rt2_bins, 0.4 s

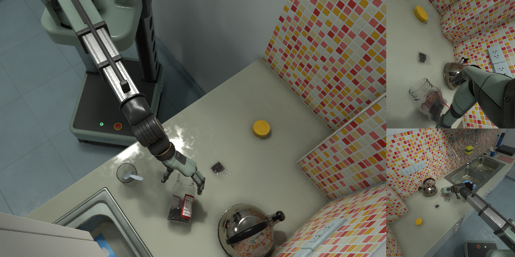R 632 491 989, 51 -2 -86, 3 100 0, 96, tips 15 -12 123, 21 105 125, 4 106 125, -13 107 121. Camera 838 521 2004, -36 -2 -93, -13 99 3

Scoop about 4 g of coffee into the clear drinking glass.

0 128 128 128 128 128 128 61 128 128 128 124 128 127 130 79 94 130 76 97
